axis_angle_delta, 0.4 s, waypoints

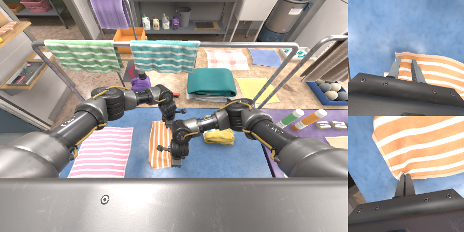R 299 -1 874, 0 10 -99, 100 -1 0, 2. L 510 12 880, 0 -10 -99, -100 1 0, 28. Base. Head 0 58. Camera 118 0 1625, 53 0 -85, 0 -100 0

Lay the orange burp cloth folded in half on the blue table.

right position: 0.0 0.0 -0.2; rotation: 0.08 0.85 0.52 0.3; gripper: 0.4
left position: -0.1 -0.2 -0.5; rotation: -0.60 0.79 0.11 0.5
base: 0.0 0.0 0.0
head: 0.1 0.0
